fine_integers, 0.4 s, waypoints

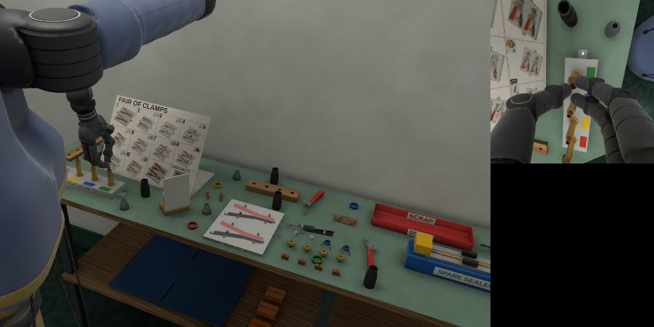R 582 -193 130, 14 -16 -98, -84 51 -20, 0, tips 0 -12 176, 15 12 178, -15 8 177. Base. Camera -735 -443 863, 85 -16 -49, -16 -99 6
58216,-19325,13038,-14985,26929,-3264,0,0,-1229,17650,1517,1168,17827,-1517,826,17697,0,0,0

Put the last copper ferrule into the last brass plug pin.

58444,-19159,13038,-14981,26930,-3264,0,0,-802,17480,1517,519,17566,-1517,868,17778,-5,-7,-5
